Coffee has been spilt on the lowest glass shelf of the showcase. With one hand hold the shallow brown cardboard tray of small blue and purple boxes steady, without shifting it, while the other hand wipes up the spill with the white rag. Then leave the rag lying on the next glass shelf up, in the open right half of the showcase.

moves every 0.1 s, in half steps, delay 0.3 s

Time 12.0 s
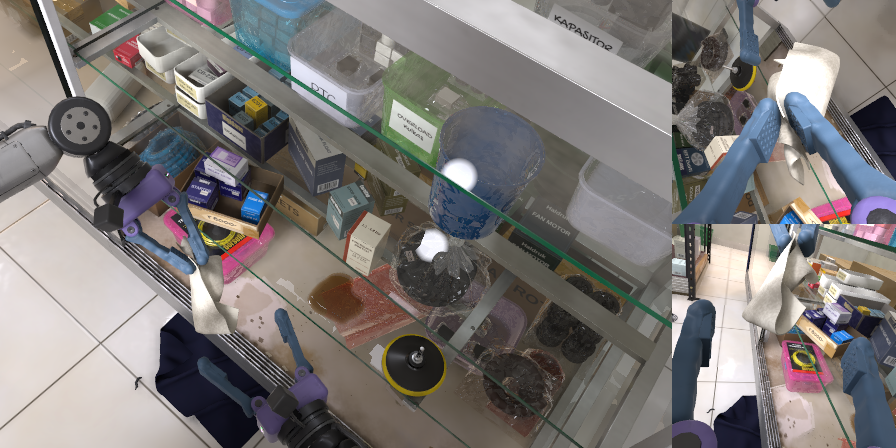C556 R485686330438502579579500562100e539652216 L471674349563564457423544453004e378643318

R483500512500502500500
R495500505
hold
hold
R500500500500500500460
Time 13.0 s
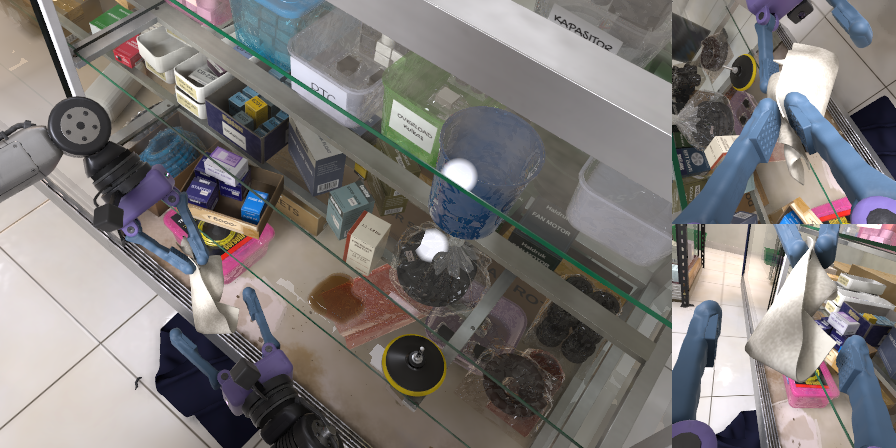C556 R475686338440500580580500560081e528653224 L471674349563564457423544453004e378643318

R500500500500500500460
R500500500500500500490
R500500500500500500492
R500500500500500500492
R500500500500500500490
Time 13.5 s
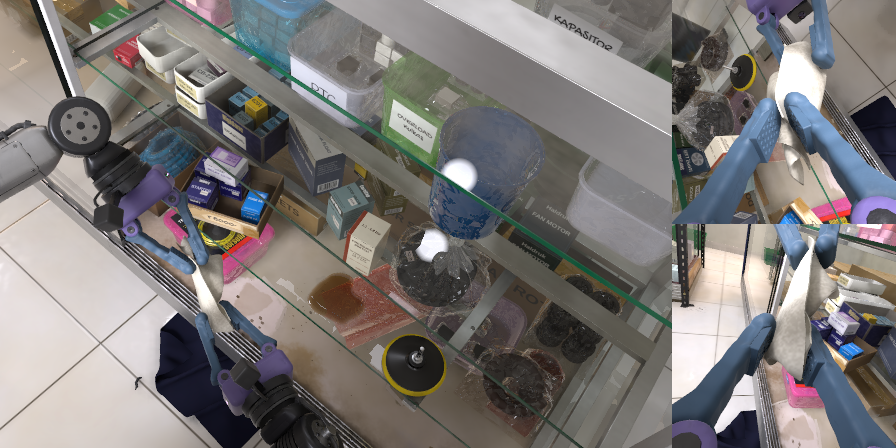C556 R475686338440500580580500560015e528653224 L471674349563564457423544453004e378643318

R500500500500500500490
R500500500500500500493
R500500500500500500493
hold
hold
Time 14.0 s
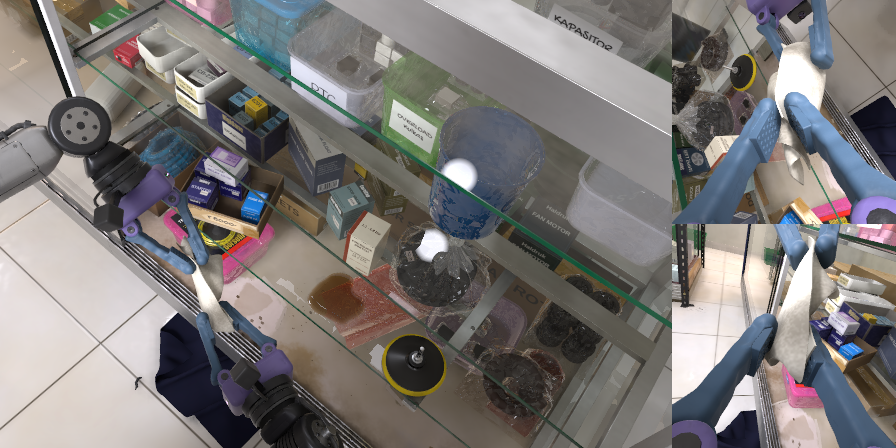C556 R475687338440500580580500560012e528653224 L471674349563564457423544453004e378643318

hold
hold
hold
hold
hold
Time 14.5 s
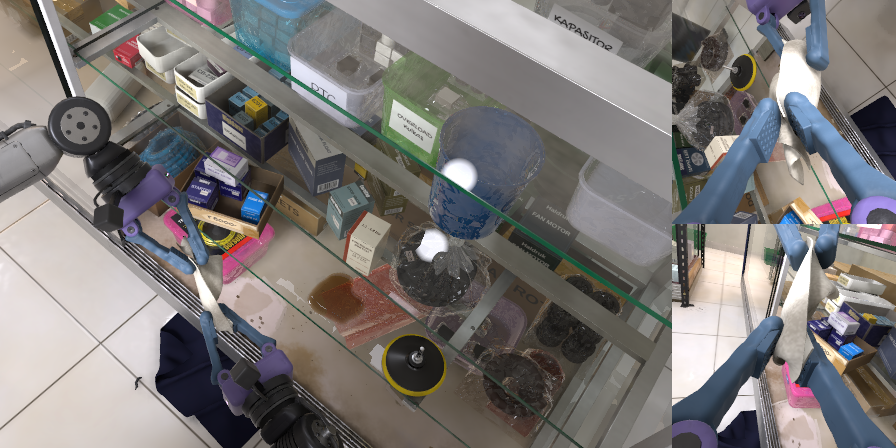C556 R475687338440500580580500560003e528653224 L471674349563564457423544453004e378643318

hold
hold
hold
hold
hold
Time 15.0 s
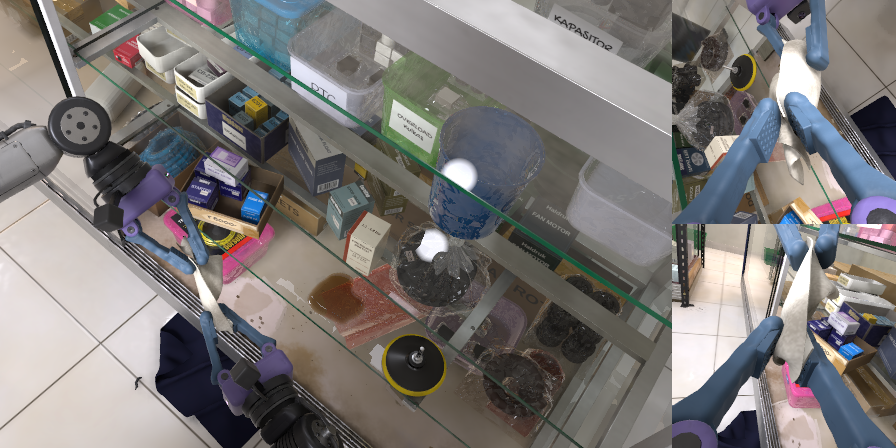C556 R475686338440500580580500560003e528653224 L471674349563564457423544453004e378643318

hold
hold
hold
hold
hold
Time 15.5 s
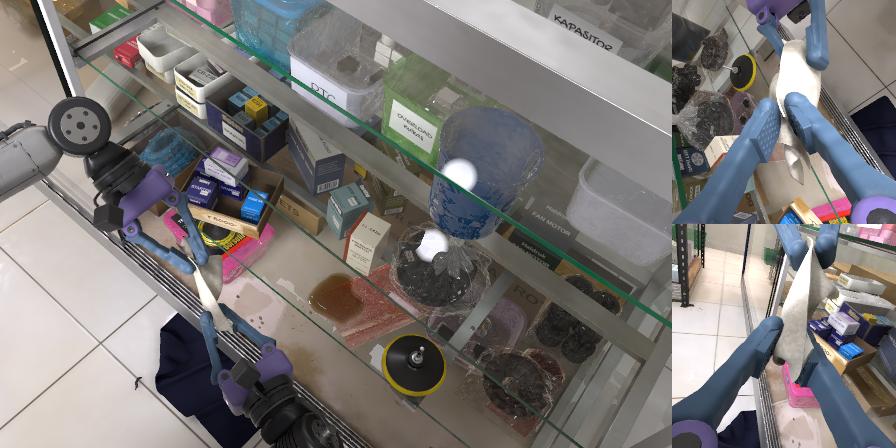C556 R475687338440500580580500560003e528653224 L471674349563564457423544453004e378643318

hold
hold
hold
hold
hold
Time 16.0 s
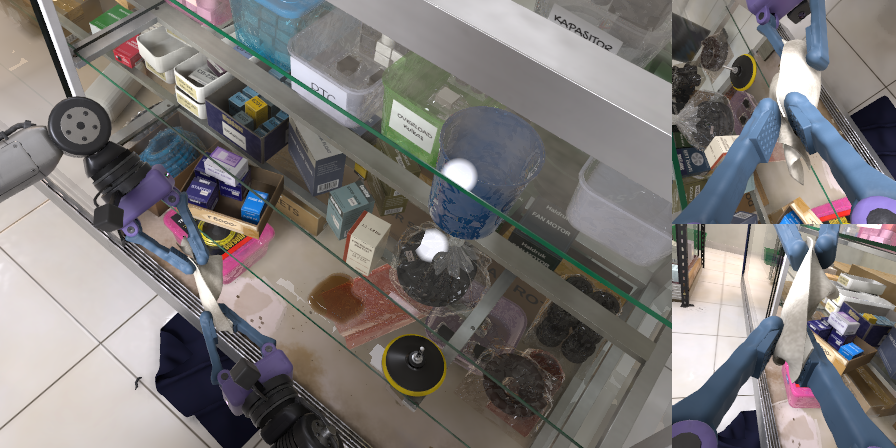C556 R475687338440500580580500560003e528653224 L471674349563564457423544453004e378643318

hold
hold
hold
hold
hold
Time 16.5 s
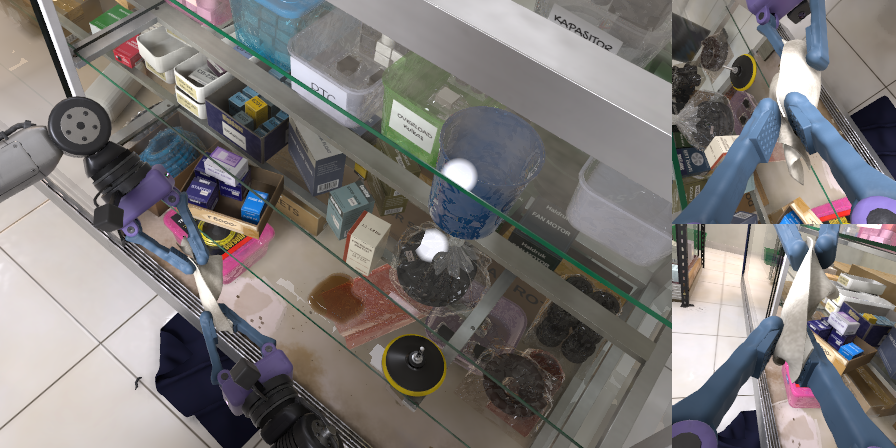C556 R475687338440500580580500560003e528653224 L471674349563564457423544453004e378643318

hold
hold
hold
hold
hold
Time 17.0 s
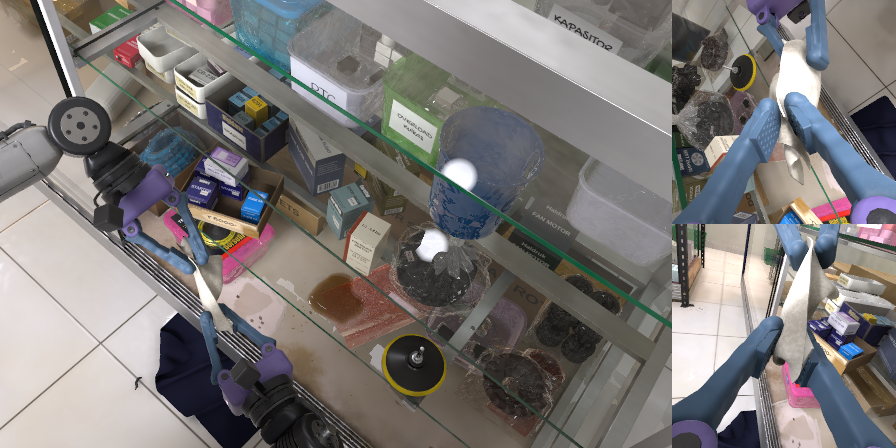C556 R475687338440500580580500560003e528653224 L471674349563564457423544453004e378643318

hold
hold
hold
hold
hold
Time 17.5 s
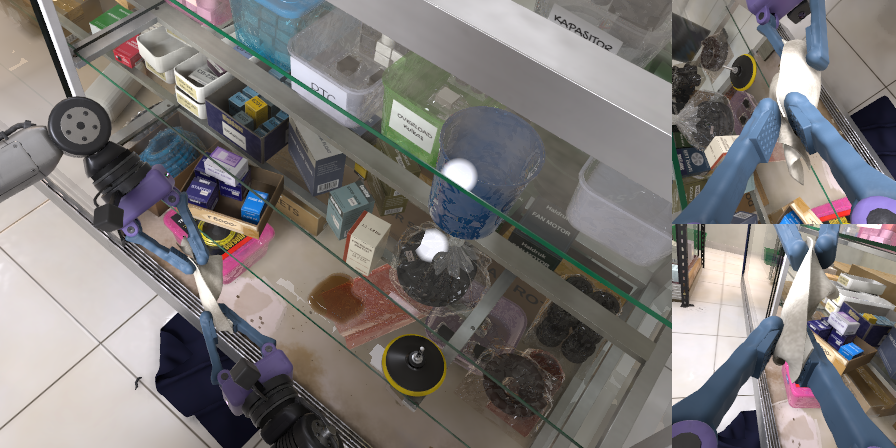C556 R475687338440500580580500560003e528653224 L471674349563564457423544453004e378643318

hold
L500500500500500500536
hold
hold
hold
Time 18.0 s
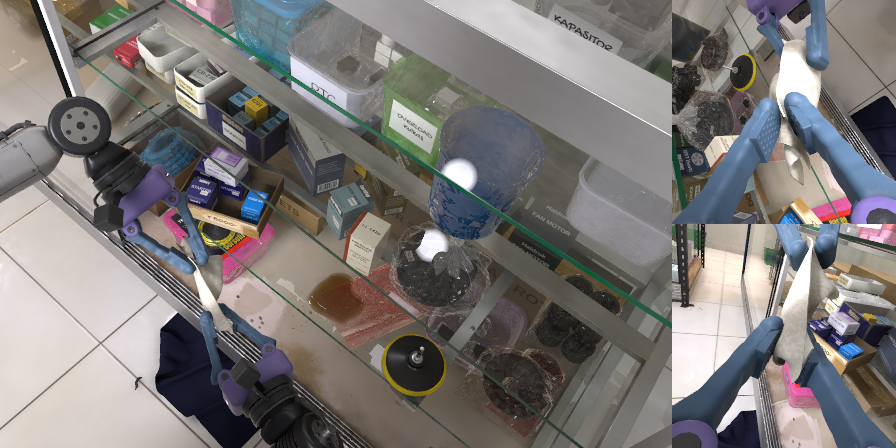C556 R475687338440500580580500560003e528653224 L471674349563564457423544453004e378643318

R500500500500500500495
hold
hold
hold
L492494506
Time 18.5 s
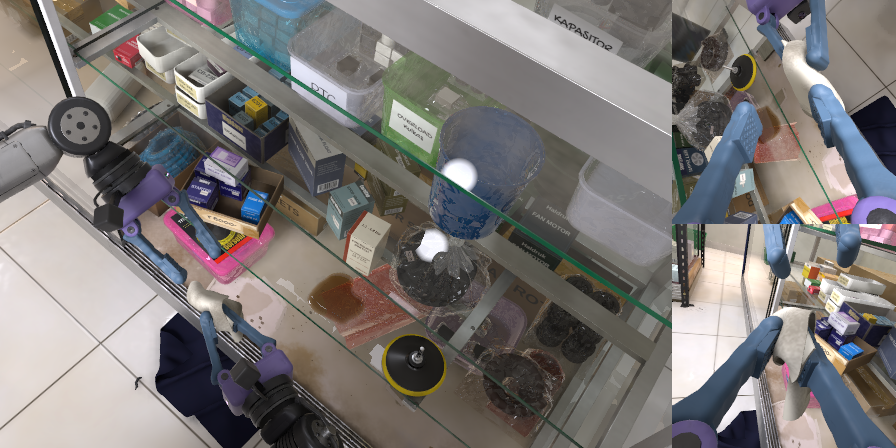C556 R475687338440500580580500560003e528653224 L471674349563564457423544453040e378643318

L478484515
L468480523500492502500
L462482532495480503500
L461486534493472505500
L468490532492470506500
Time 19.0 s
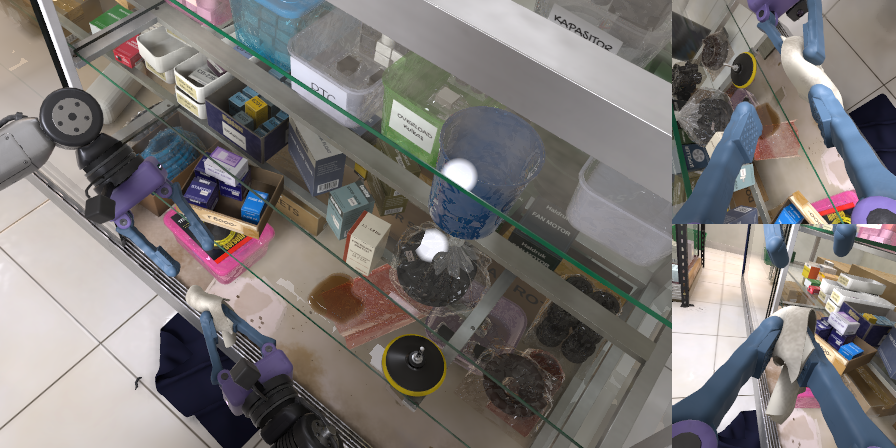C556 R475687338440500580580500560002e528653224 L468672351564564457424544452040e377642318

L473494529492468508500
L473496527492468506500
L474496525492468506500
L473496527492468506500
L476496525492472506500
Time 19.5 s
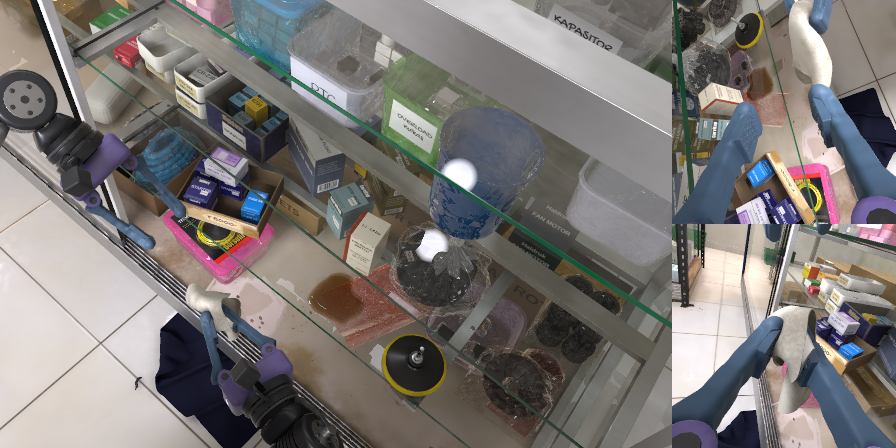C556 R475687338440500580580500560002e528653224 L458669360570566472438536430040e369639316

L481498518495478505500
L489500512497486503500
hold
hold
hold
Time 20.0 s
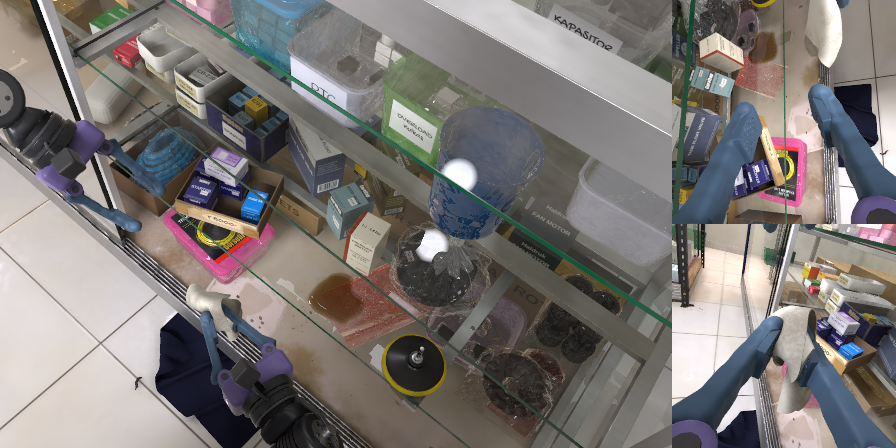C556 R475687338440500580580500560002e528653224 L452668366572568485456528415040e363638312

hold
hold
hold
hold
hold
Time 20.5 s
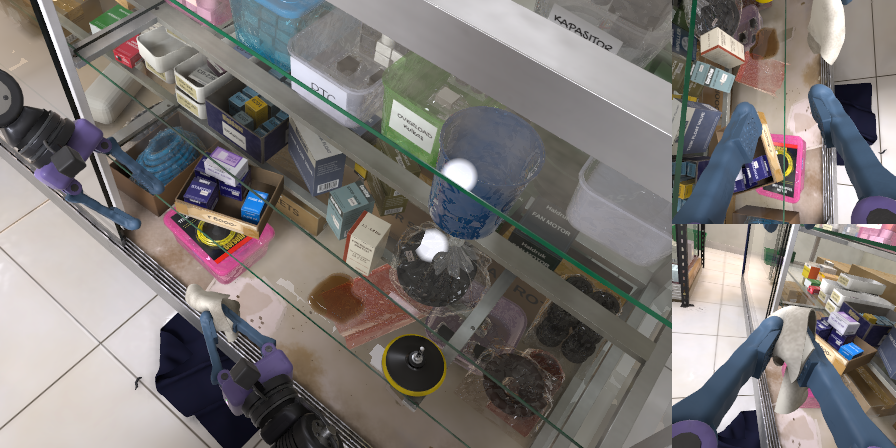C556 R475687338440500580580500560002e528653224 L452668367572568486457528414040e363638312

R507502497497502497500 L501508504496492499460
R514504493491504494500 L502518509494482499500
R521506490488506491500 L504528511492476500500
R523506489486508491500 L503534515489470502500
R525508487484508490500 L504536517488468499500
